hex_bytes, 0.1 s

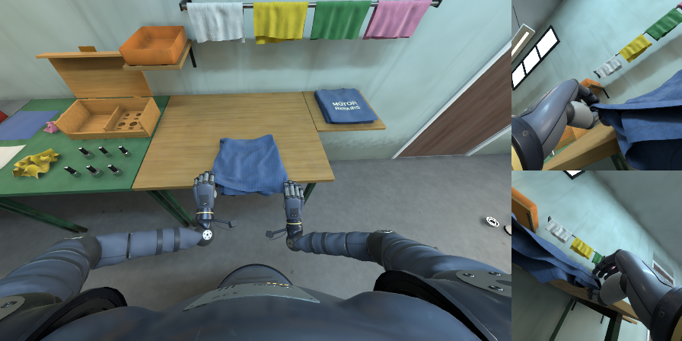R 132 647 373, -5 17 98, -1 -98 17, 32, tips 15 23 124, 21 70 126, 4 70 125, -12 71 122, -28 72 109. L -175 583 381, -5 36 93, 2 93 -36, 0, tips 16 -43 122, 20 -58 125, 4 -58 125, -12 -54 122, -28 -56 109. Base. Head -3 54. Camera 1443, 0 81 58, 100 0 0

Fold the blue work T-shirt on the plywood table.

7E97FF800800800800AA5800800800800800800800800800800800800800800800800800800800800800FFF800800800800800800800800800800800800800800800800800800800800
